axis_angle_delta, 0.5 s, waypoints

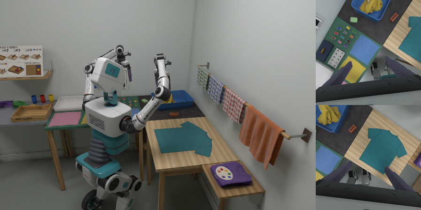R 403 -223 398, 15 -4 -99, -30 -96 -1, 128. L 404 199 399, 15 0 -99, 0 -100 0, 128. Base. Camera -839 -1129 1024, 71 55 -44, 62 -79 2

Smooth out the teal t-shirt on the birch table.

right position: -0.1 0.0 0.0; rotation: -0.96 0.26 0.10 0.1
left position: 0.0 -0.1 0.0; rotation: -0.42 -0.89 0.18 0.1
base: 0.0 0.0 -17.7
